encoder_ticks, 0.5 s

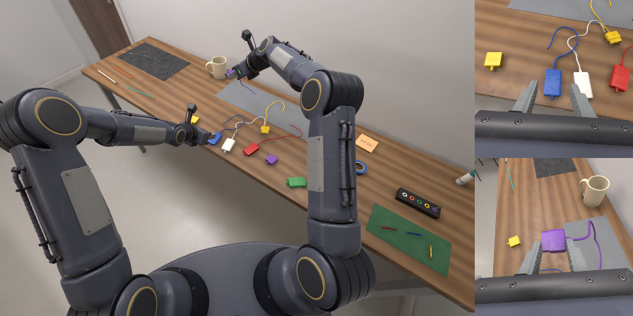R joints -5 56 -6 47 22 41 -53, 778 -119 225, 59 45 -67, 61 -80 0, 37. L joints -6 49 6 98 -29 -3 -8, 608 19 88, 56 -45 -70, -63 -78 0, 50. Torso joints 526. Camera 45 -11 709, 56 -9 -82, -16 -99 0
1994,2685,1980,2588,2301,2512,1440,37,1985,2609,2117,3160,1715,2015,1960,50,526

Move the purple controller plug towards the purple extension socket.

2152,2518,2068,2792,2336,2540,1249,27,1985,2608,2116,3160,1715,2015,1960,50,526
